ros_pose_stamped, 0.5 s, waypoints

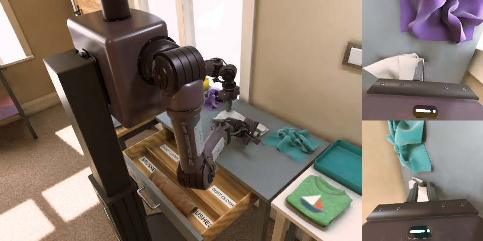R 534 -121 825, 77 0 -64, -64 0 -77, 22. L 596 114 822, -2 0 -100, 100 0 -2, 3. Base. Camera -241 -682 1613, 45 67 -59, 79 -61 -10
right_pose: {position: {x: 0.5338, y: -0.1207, z: 0.8249}, orientation: {x: -0.641, y: 0.639, z: -0.300, w: 0.302}}
right_gripper: {position: 0.0225}
left_pose: {position: {x: 0.5959, y: 0.1143, z: 0.8217}, orientation: {x: -0.707, y: -0.707, z: 0.006, w: 0.005}}
left_gripper: {position: 0.0025}
base: {forward: 0.0000, left: 0.0000, turn_left: 0.000}

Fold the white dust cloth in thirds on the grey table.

right_pose: {position: {x: 0.5335, y: -0.1206, z: 0.8247}, orientation: {x: -0.641, y: 0.639, z: -0.300, w: 0.301}}
right_gripper: {position: 0.0185}
left_pose: {position: {x: 0.5957, y: 0.1142, z: 0.8216}, orientation: {x: -0.707, y: -0.707, z: 0.007, w: 0.005}}
left_gripper: {position: 0.0037}
base: {forward: 0.0001, left: 0.0000, turn_left: 0.000}
